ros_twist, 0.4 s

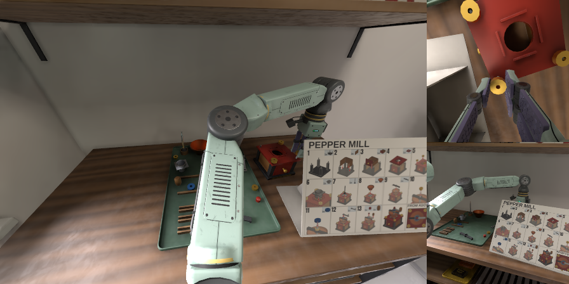R 727 -322 131, 0 -1 -100, 100 -6 0, 23. Base. Camera 244 5 494, 82 5 -57, 6 -100 0

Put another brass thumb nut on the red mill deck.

twist: {linear: {x: 0.001, y: 0.002, z: -0.016}, angular: {x: 0.00, y: 0.00, z: 0.00}}
gripper: {position: 0.018}
cmd_vel: {linear: {x: 0.000, y: 0.000}, angular: {z: 0.000}}
